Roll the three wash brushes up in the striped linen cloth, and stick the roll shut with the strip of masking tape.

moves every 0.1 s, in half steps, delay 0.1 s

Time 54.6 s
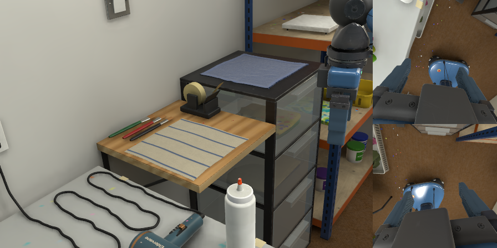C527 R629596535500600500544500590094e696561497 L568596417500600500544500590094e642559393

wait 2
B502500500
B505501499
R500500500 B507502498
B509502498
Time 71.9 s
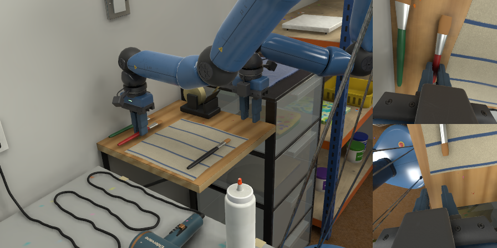C527 R540634512500600500424500565027e618595516 L458644523499600500578501437013e516577469

L592490441501502498500
L606500430
L608500431498502499500
L608502431498502499500
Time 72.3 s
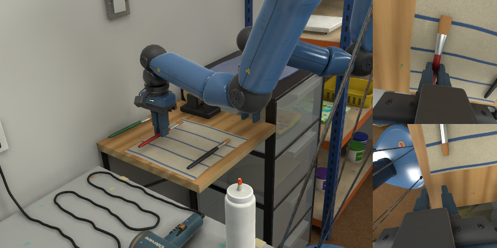C527 R541634512500600500424500565027e618595516 L475642512499600501577501437013e532589455

L604504431
L593506437499502497500
L578510449
L549522468500502500500
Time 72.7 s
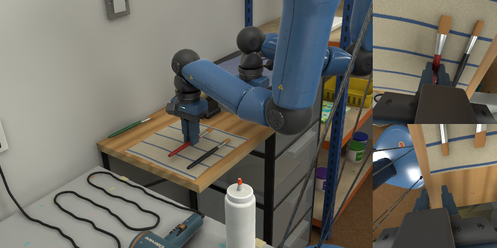C527 R541634512500600500424500565027e618595516 L499643496500600500576500435013e550595438

L522530485500502500510
L507520495498500499505
hold
L500500500500500500500
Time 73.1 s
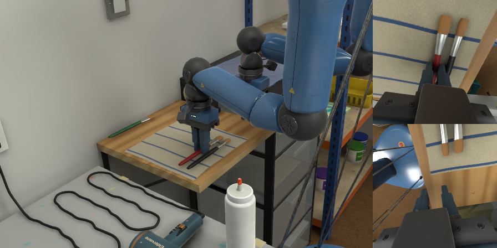C527 R541634512500600500424500565027e618595516 L503647493500600500576500435013e555595432

hold
hold
hold
hold
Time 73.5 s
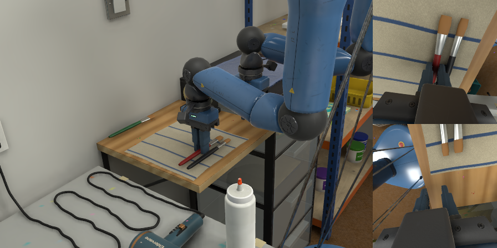C527 R541634512500600500424500565027e618595516 L503647493500600500576500435013e555595432

hold
hold
hold
hold
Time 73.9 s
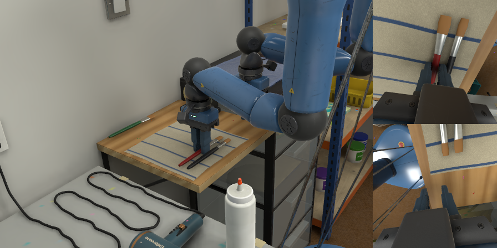C527 R541634512500600500424500565027e618595516 L503647493500600500576500435018e555595432

hold
hold
L494478506500488500500
L486460513500472500507
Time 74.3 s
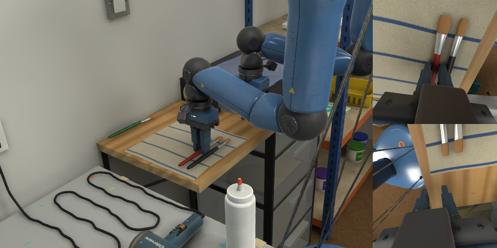C527 R541634512500600500424500565027e618595516 L503647493500600500577500436018e555595432

L467468527502444501500
L453486540502416501512
L447494544502404501500
L446494546502402501505
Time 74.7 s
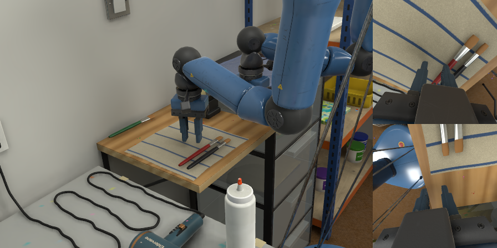C527 R541634512500600500424500565027e618595516 L496641500499600500598501480030e549595439

L447494544504400500500
L447494544504400500506
L448494545504402500500
L448494545504402500505
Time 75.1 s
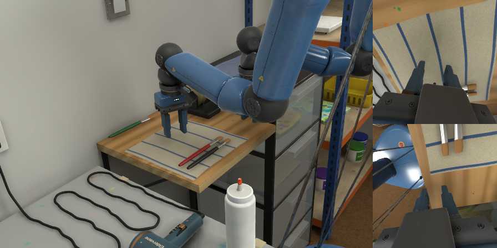C527 R541634512500600500424500565027e618595516 L484640510498600502585501552041e540592449

L447496544504402500500
L446494546503400499506
L447494547505400498500
L448494545505402498505
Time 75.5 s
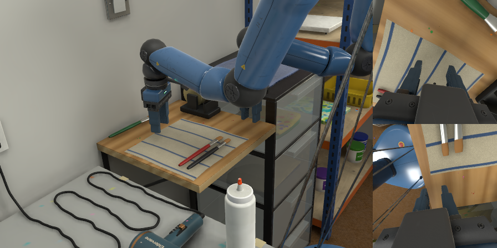C527 R541634512500600500424500565027e618595516 L472639520497600502527498596052e530587459

L447494544505402498500
L447494544505402498506
L448494545507402499500
L452494542507408499500
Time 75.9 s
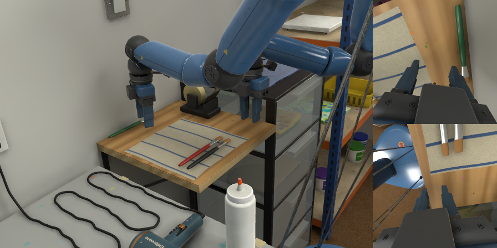C527 R541634512500600500424500565027e618595516 L462638528497600504463495593063e519579469

L471496525503442499500
L489496508
L500498500502498501500
hold
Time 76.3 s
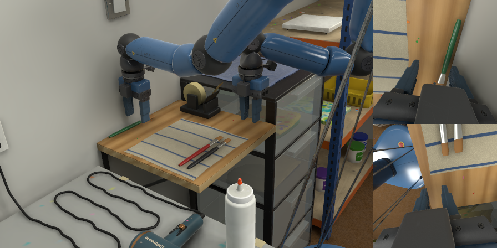C527 R540634512500600500424500565027e618595516 L455638534496600504426494567063e513572475

hold
L496526503
L495550504
L496546503
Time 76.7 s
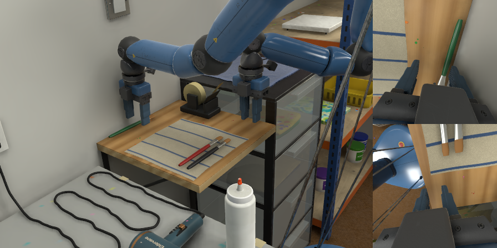C527 R541634512500600500424500565027e618595516 L455640534495600505426493567063e513572475

L497528501
L501514498
L507508495
L512506491
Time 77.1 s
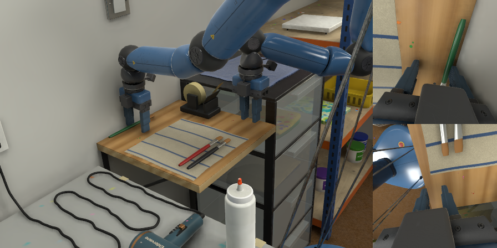C527 R541634512500600500424500565027e618595516 L454646535495600506426492567063e512570476

L514506487
L517508486
L519510481
L523508478
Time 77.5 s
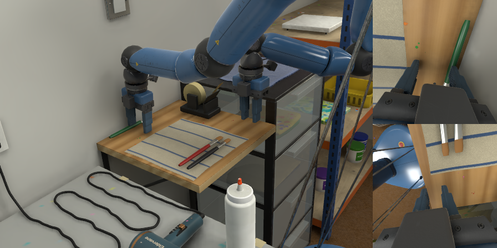C527 R541634512500600500424500565027e618595516 L456646533494600506426491567063e514573474

L526508478
L518496484
L508482493496502495505
L490476510493502492500
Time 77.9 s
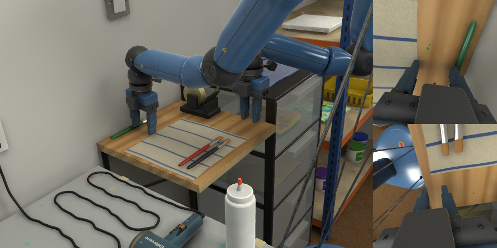C527 R541634512500600500424500565027e618595516 L459645530495600505427492567063e518578470

L480482521490500490500
L483490514491500491500
L495496504
L501498498500500500500
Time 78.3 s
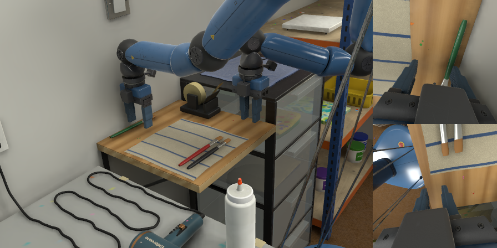C527 R540634512500600500424500565027e618595516 L456642533501600500427501568068e512570476

hold
hold
hold
hold
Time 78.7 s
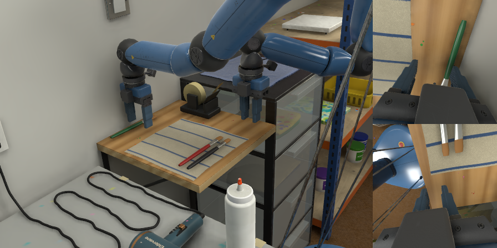C527 R541634512500600500424500565027e618595516 L456642532500600500427500568068e512570476

L493510508504498505500
L489518512510496510500
L493518510507498508500
L497514505
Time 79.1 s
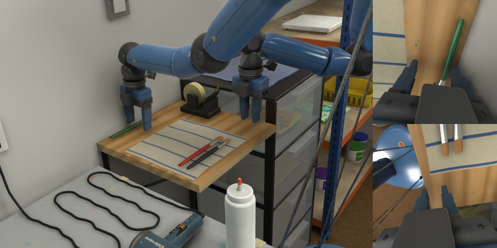C527 R541634512500600500424500565027e618595516 L455645534496600504426494567068e512571476

L498512504
L500512500
L500508500
hold
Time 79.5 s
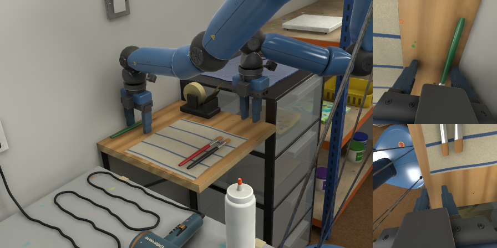C527 R541634512500600500424500565027e618595516 L455647535495600504426494567068e512570476

hold
L500500500502500501460
L500502500502500501460
L500502500500500500460
